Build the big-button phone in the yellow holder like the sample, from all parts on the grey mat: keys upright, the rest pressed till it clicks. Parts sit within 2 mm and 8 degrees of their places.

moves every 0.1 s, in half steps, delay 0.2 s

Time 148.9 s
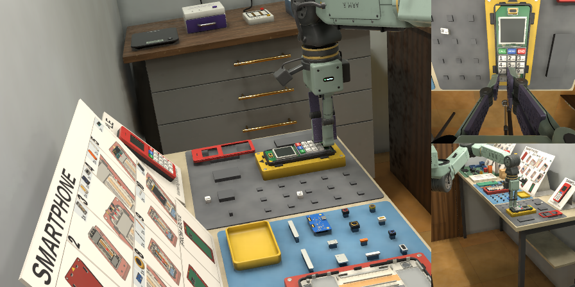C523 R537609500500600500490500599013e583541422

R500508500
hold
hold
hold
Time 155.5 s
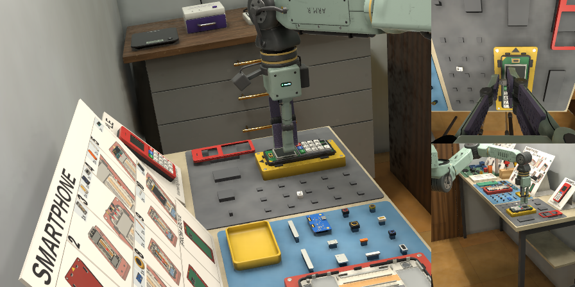C523 R524607498499600500490500599013e578541425

R536508519
R515510507
hold
R500502500
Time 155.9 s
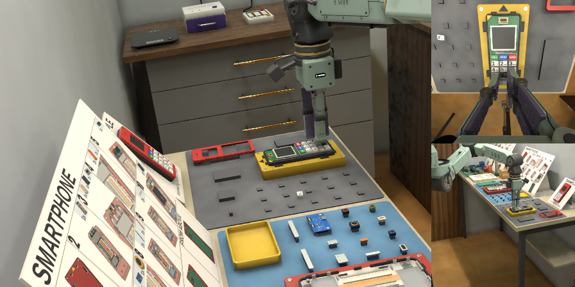C523 R535608503500600500490500599013e579540425

hold
hold
R500504500500498500500
R502508501
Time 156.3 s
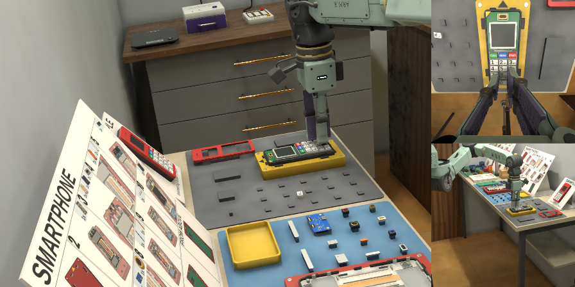C523 R535609503500600500490500599013e579541425

R502510501
R500508500
hold
hold
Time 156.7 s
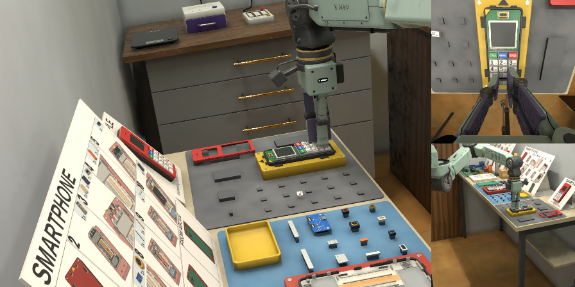C523 R535611503500600500489500599013e579541425

R500500500500500500506
hold
hold
hold
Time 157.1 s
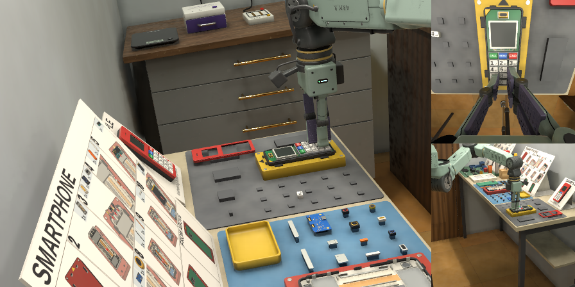C523 R535610503500600500489500599019e579541425

hold
hold
R500494500
R500488500
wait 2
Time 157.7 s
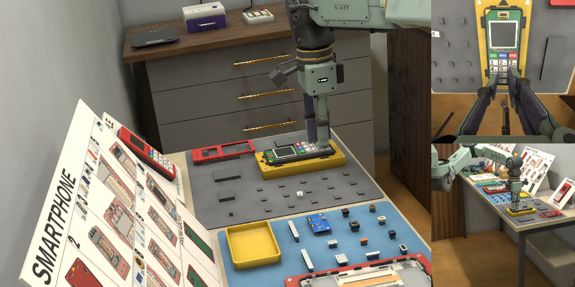C523 R535609503500600500489500599019e579541425

R500500500
hold
R498500499500504500496
R493500487500522500500
R485500467500546500500
R477500445500576500500
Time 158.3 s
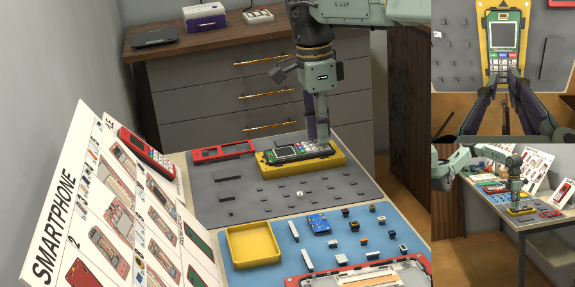C523 R535609502500600500495500600015e580541424

R470500432500600500500
R465500425500610500500
R467500424500614500500
R465500423500616500500
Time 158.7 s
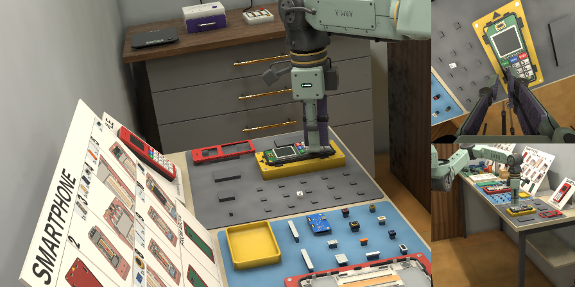C523 R529609489500600501557500582015e584549418

R467504424497614500500
R471512438497596500500
R478522451500574500500
R487528471500544500500
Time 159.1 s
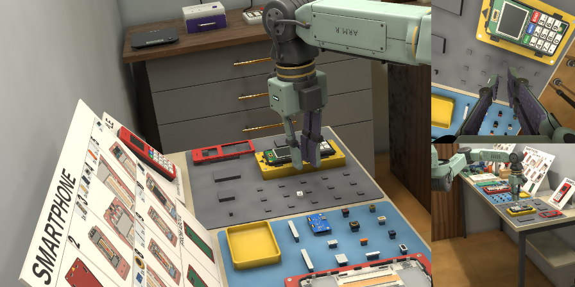C523 R522610474500600500598500518015e588556413

R496528489499516502500
R498518499
hold
hold
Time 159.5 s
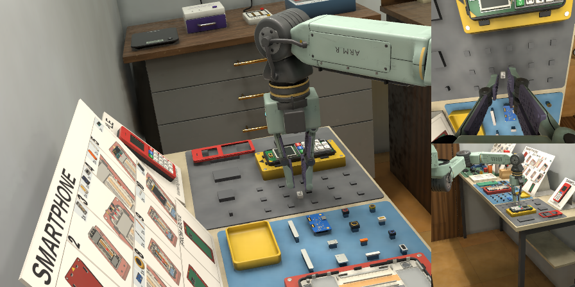C523 R520615470500600500600500498015e589559412

R502500501
R500502500
R500508500
R500514500
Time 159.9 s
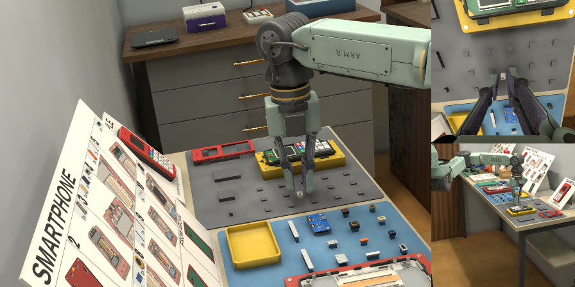C523 R520615470500600500600500498015e589559412

R500516500
R500514500
hold
hold
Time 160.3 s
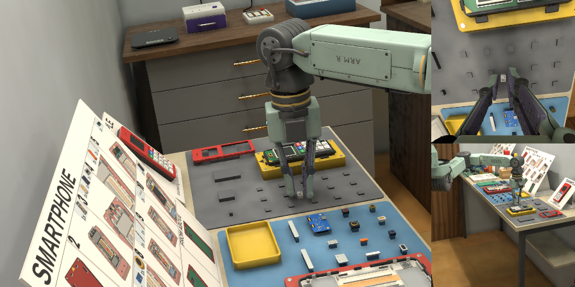C523 R520618470500600500600500498015e589561412

hold
hold
R500500500500500500493
hold
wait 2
